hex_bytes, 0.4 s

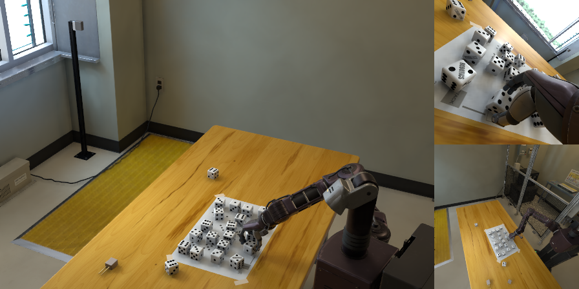R 146 1225 1562, 0 100 0, -79 0 61, 49, tips 13 8 105, 19 70 105, 5 69 105, -8 33 56, -18 33 50. Base. Camera 1261, 1 47 88, 100 -2 0

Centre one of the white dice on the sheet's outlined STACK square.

7F97FC83D8008008008E58028488007FF79B8007FF7A8800800800800800800800800800800
